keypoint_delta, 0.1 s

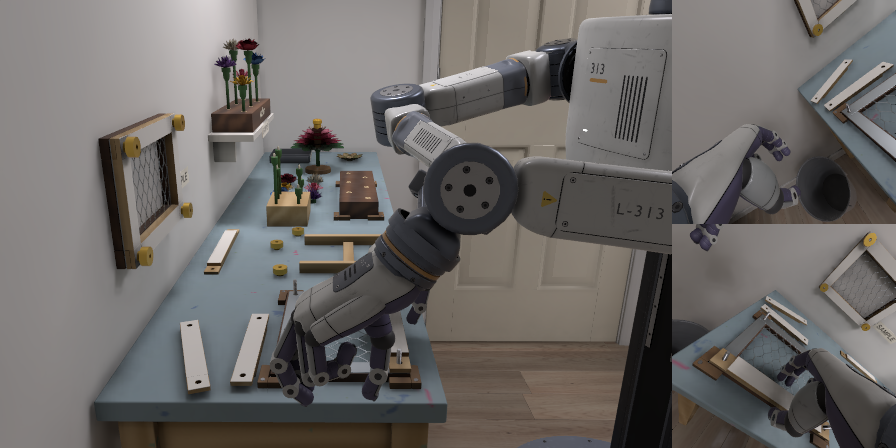R 77 367 693, -3 100 0, -100 -3 -1, 39, tips 15 20 124, 24 74 126, 6 74 126, -10 40 65, -22 39 57. L 0 307 441, 0 100 0, 100 0 0, 44, tips 15 -17 125, 24 -76 125, 7 -76 125, -10 -40 66, -22 -39 59. Base. Camera 399, 0 32 95, 100 0 0

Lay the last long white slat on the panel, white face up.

R500498500522502500478500500t500488500i500511500m500512500r500500501l500500502 L500500500496500500505500500t500500500i500500500m500500500r500500500l500500500 B500500500
